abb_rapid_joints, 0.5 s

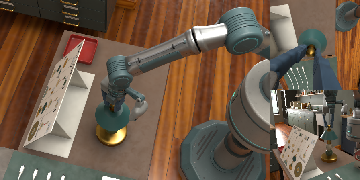R joints -45 47 73 0 60 -44, 501 480 1033, 0 0 -100, -100 1 0, 26. Torso joints 260. Base. Camera 187 976 2241, 22 -43 -88, -81 -58 8
MoveAbsJ [-45.4,46.6,73.2,0.2,59.9,-44.2], vmax, fine, tool0;
g_MoveTo 25.7;
Set_torso [259.8];
Set_base [0.0,0.0,0.0];

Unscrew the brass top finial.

MoveAbsJ [-44.3,46.7,73.2,0.1,60.8,-112.8], vmax, fine, tool0;
g_MoveTo 20.6;
Set_base [0.0,-0.1,0.0];
